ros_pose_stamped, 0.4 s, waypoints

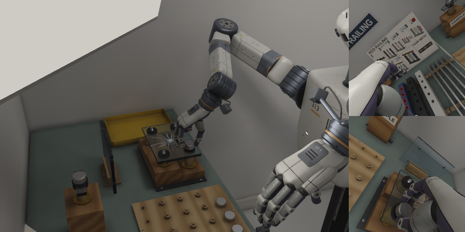R 459 -219 928, -1 0 -100, 100 -9 -1, 26, tips 17 25 124, 24 66 125, 6 67 125, -10 40 59, -21 40 54. L 459 305 1138, 0 0 -100, -100 0 0, 96, tips 15 12 123, 21 -106 124, 4 -106 125, -13 -107 122, -28 -104 102. Base. Camera 798 692 1596, -26 -83 -50, -96 30 0
right_pose: {position: {x: 0.4594, y: -0.2188, z: 0.9278}, orientation: {x: -0.739, y: -0.673, z: 0.003, w: 0.003}}
right_gripper: {position: 0.0262}
right_thumb: {thumb_x: 0.0166, thumb_y: 0.0254, thumb_z: 0.1240}
right_index: {index_x: 0.0240, index_y: 0.0662, index_z: 0.1251}
right_middle: {middle_x: 0.0059, middle_y: 0.0672, middle_z: 0.1247}
right_ring: {ring_x: -0.0096, ring_y: 0.0400, ring_z: 0.0594}
right_little: {little_x: -0.0212, little_y: 0.0398, little_z: 0.0536}
left_pose: {position: {x: 0.4590, y: 0.3050, z: 1.1376}, orientation: {x: 0.707, y: -0.707, z: 0.001, w: 0.000}}
left_gripper: {position: 0.0960}
left_thumb: {thumb_x: 0.0151, thumb_y: 0.0120, thumb_z: 0.1231}
left_index: {index_x: 0.0211, index_y: -0.1057, index_z: 0.1242}
left_middle: {middle_x: 0.0040, middle_y: -0.1062, middle_z: 0.1253}
left_ring: {ring_x: -0.0125, ring_y: -0.1069, ring_z: 0.1215}
left_little: {little_x: -0.0281, little_y: -0.1044, little_z: 0.1022}
base: {forward: 0.0000, left: 0.0000, turn_left: 0.000}

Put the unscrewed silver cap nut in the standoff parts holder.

right_pose: {position: {x: 0.4603, y: -0.2199, z: 0.9281}, orientation: {x: -0.448, y: -0.894, z: 0.004, w: 0.002}}
right_gripper: {position: 0.0116}
right_thumb: {thumb_x: 0.0156, thumb_y: 0.0415, thumb_z: 0.1200}
right_index: {index_x: 0.0230, index_y: 0.0602, index_z: 0.1241}
right_middle: {middle_x: 0.0060, middle_y: 0.0609, middle_z: 0.1225}
right_ring: {ring_x: -0.0105, ring_y: 0.0411, ring_z: 0.0569}
right_little: {little_x: -0.0212, little_y: 0.0408, little_z: 0.0516}
left_pose: {position: {x: 0.4596, y: 0.3056, z: 1.1369}, orientation: {x: 0.707, y: -0.707, z: 0.000, w: 0.000}}
base: {forward: 0.0000, left: 0.0001, turn_left: 0.000}
